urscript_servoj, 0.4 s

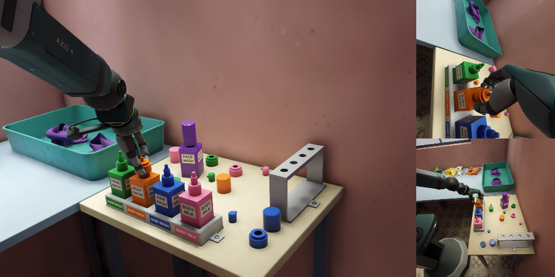R joints -27 5 118 17 -21, 508 232 919, 16 -16 -97, 73 69 1, 38, tips 14 20 125, 24 74 126, 6 73 125. Torso joints 469. Base. Camera 7 -395 1269, 71 61 -35, 63 -78 -7
servoj([-0.4725, 0.0900, 2.0598, 0.3045, -0.3593])
rq_move(153)
set_thumb([0.014, 0.020, 0.125])
set_index([0.024, 0.074, 0.126])
set_middle([0.006, 0.073, 0.125])
set_torso([0.469])
set_base([0.000, 0.000, 0.0000])

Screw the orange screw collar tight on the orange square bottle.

servoj([-0.5105, 0.0354, 2.2009, 0.0623, -0.8227])
rq_move(152)
set_thumb([0.014, 0.019, 0.125])
set_middle([0.006, 0.073, 0.126])
set_base([0.000, 0.000, -0.0003])
